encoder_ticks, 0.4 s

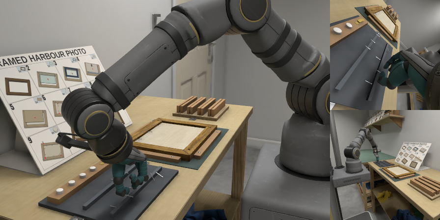R joints -40 43 8 84 -23 88 157, 376 237 27, 0 0 -100, -20 -98 0, 4, tips 15 27 91, 15 51 91, 5 37 62. Torso joints 539. Base. Camera 88 725 352, 39 -88 -27, -91 -40 0
1587,2532,2141,3002,1786,3046,3840,4,15,27,91,15,51,91,5,37,62,539,0,0,2048

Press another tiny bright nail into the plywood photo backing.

1586,2546,2139,3005,1781,3029,3841,4,15,27,91,15,51,91,5,37,62,539,0,0,2048
